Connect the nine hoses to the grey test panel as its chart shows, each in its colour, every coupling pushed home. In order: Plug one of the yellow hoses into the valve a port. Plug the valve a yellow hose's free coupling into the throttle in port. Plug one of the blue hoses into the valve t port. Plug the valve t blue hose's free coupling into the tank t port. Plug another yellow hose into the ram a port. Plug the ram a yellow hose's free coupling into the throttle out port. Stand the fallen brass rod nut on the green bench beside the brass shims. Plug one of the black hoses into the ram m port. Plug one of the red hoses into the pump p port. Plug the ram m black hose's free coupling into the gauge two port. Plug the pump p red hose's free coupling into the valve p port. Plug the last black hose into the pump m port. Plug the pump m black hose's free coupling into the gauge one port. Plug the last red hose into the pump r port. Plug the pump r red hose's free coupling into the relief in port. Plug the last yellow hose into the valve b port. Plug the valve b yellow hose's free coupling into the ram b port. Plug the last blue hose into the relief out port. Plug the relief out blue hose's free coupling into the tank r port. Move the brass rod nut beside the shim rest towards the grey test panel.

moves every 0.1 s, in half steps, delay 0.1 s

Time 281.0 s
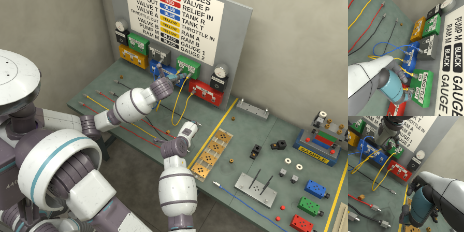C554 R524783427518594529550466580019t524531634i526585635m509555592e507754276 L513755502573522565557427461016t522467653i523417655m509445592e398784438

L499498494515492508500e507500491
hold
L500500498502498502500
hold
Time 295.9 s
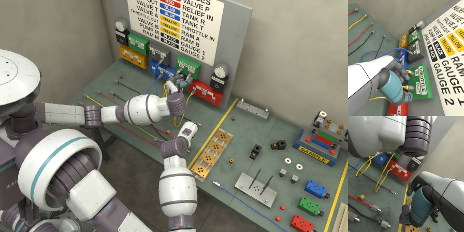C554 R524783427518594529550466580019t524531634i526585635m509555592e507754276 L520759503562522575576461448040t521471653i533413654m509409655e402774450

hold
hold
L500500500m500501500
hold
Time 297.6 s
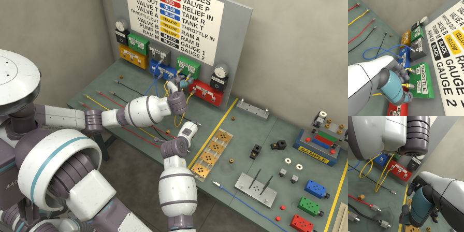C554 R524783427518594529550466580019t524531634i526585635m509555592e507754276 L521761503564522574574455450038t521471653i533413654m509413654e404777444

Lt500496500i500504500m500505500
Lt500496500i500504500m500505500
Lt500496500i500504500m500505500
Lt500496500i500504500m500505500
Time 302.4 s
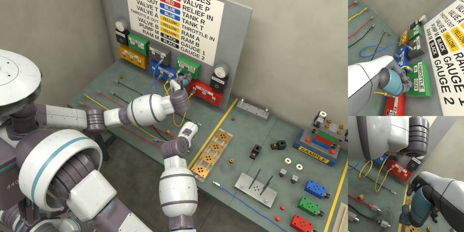C554 R524783427518594529550466580019t524531634i526585635m509555592e507754276 L524761506563522574574455450000t520446652i534441654m507437651e406775443

L506504511516500524500t503487495e502468548
L506502513514502522500t504479491i497510496m500505498e502466550
L505504515506502509500t504478491i496512496m500506498e499478533
L503502518492500491500t504478490m500506497e497504496
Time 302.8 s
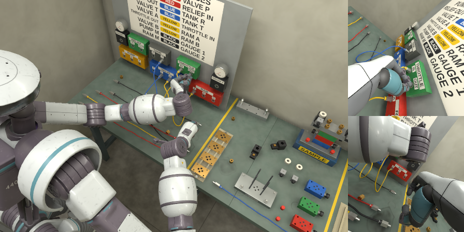C554 R524783427518594529550466580019t524531634i526585635m509555592e507754276 L524761506560524576579471446000t520445652i534439654m508437651e407770451

L501500518484500478500t504477490i496511495e500526462
L501500518482500475500t505476489i496511495m500506497e501534443
L501500518484500474500t505474488m500507497e502532439
L501500518486500476500t503486494i499501498m500501500e505526442
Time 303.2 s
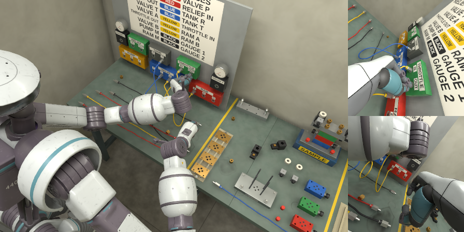C554 R524783427518594529550466580019t524531634i526585635m509555592e507754276 L525761507563523574575457450000t519446652i533443653m508437651e407774445

L501502518494500491500t502490496i500499499m500499501e502508477
L503502516508500511500t502496498i501497500m500497502e500488522
L503504516513500516500t500501500i502495501m500495503e500484536
Lt500502500m500495503
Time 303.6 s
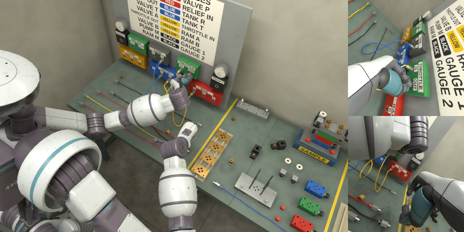C554 R524783427518594529550466580019t524531634i526585635m509555592e507754276 L525761507564522573572451451000t520445652i534440653m507436651e408776439

Lt501501500
Li502495502m500493504
L501502516
L503502516506500509500e498488523
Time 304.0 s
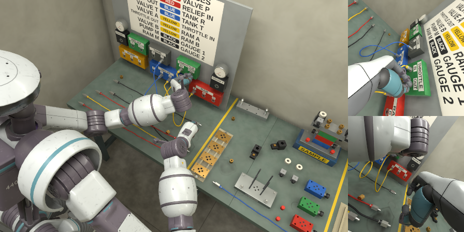C554 R524783427518594529550466580019t524531634i526585635m509555592e507754276 L525761507563522574574455450000t520447652i534439653m507437651e408775441

L505504515513500520500e499476545
L505504515518502523500t500501499m500493503e498468553
L505504517516502522500e498466553
L505502517505502507500e498474539
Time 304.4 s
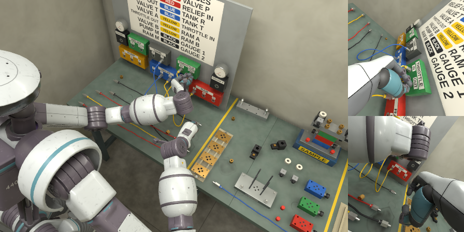C554 R524783427518594529550466580019t524531634i526585635m509555592e507754276 L525761507561524576579467448000t521448652i535437654m507437651e408771447

L503502520494502491500e497500505
L503500520487502480500t500499500e497522468
L503500516484502474500t501491497i499502499m501500500e501534445
L500500514482500475500t503477491i497511496m501510495e502534439
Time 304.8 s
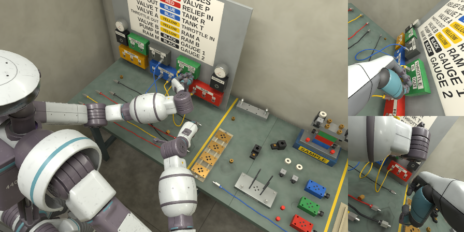C554 R524783427518594529550466580019t524531634i526585635m509555592e507754276 L526761508561523576578466448000t520449651i535438654m506433653e408771448

L498502511484500476500t503477491m501512495e505528441
L501502508494500491500t504485495i498506498m501509497e502512475
L503502506508500509500t506475488i495510496m500514493e499492518
L501502506510500515500t506472486i494511495m499516491
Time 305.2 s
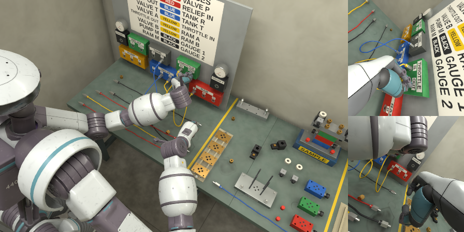C554 R524783427518594529550466580019t524531634i526585635m509555592e507754276 L526761509565522573570447453000t519442649i536443652m507432653e409776438

L501500506508500509500
Lm502515493
Lt507476488m504511495
hold
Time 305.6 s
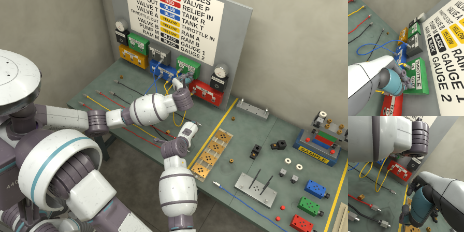C554 R524783427518594529550466580019t524531634i526585635m509555592e507754276 L527761509564522574574455450000t519437648i534446652m503437651e410774440

Lt505476488i494510495m501512493e495498509
L495502507505500507500e496490525
L497504509513500518500e496478541
L499506508516500524500e500472549
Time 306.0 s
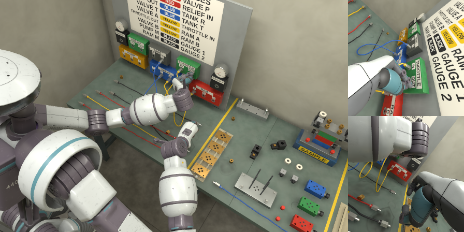C554 R524783427518594529550466580019t524531634i526585635m509555592e507754276 L527761509563522574575457449000t521437649i535445652m506436653e409773442

L499504508514500522500e500468549
L498504511504500510500e497480535
L498500511492500491500e498502502
L496500511485500480500e499526466
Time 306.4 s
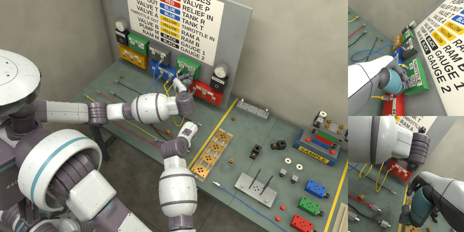C554 R524783427518594529550466580019t524531634i526585635m509555592e507754276 L528761509560523576579471446000t521436649i535444652m506436652e409768451

L496498513482500475500e501534445
L496496513482498475500e504530439
L496498515484498476500e507524442
L498500514494498491500e504508477
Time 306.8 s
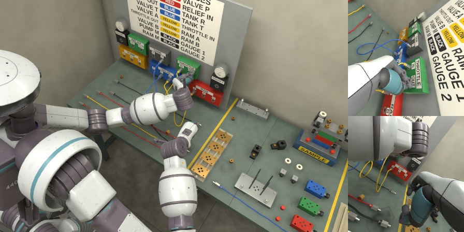C554 R524783427518594529550466580019t524531634i526585635m509555592e507754276 L528761509564522573573452451000t521436649i535445652m506436652e410774440

L500502512508498511500e501490520
L500504512511500517500e499484533
Le499490520
hold
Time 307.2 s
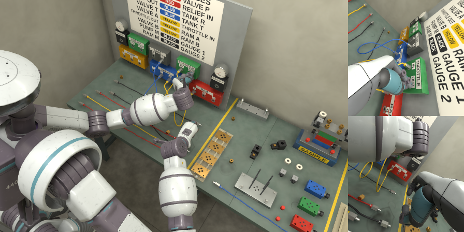C554 R524783427518594529550466580019t524531634i526585635m509555592e507754276 L528761509564522574574454450000t520437649i535445652m506436652e410774440

hold
L500502514
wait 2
L500502512e498492514
Le497492517
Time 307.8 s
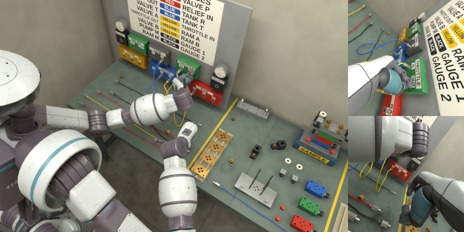C554 R524783427518594529550466580019t524531634i526585635m509555592e507754276 L528761509564522574574455450000t521436649i535445652m506436652e410773440

hold
hold
hold
L500502502500500500500
hold
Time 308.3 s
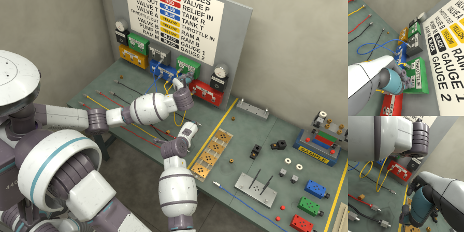C554 R524783427518594529550466580019t524531634i526585635m509555592e507754276 L528761509564522574574455450000t521436649i535445652m506436652e410773442

hold
hold
L500500500
hold
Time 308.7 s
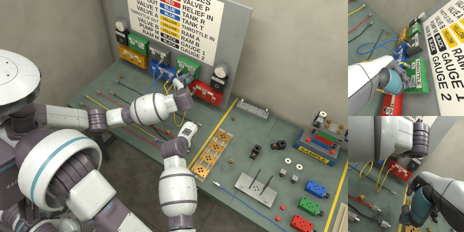C554 R524783427518594529550466580019t524531634i526585635m509555592e507754276 L528761509564522574574455450000t521436649i535445652m506436652e410773442

hold
hold
L500500500
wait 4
L497500509t504482490i495508496m501510494
L496500515500500502500t502503499i498494501m502499498
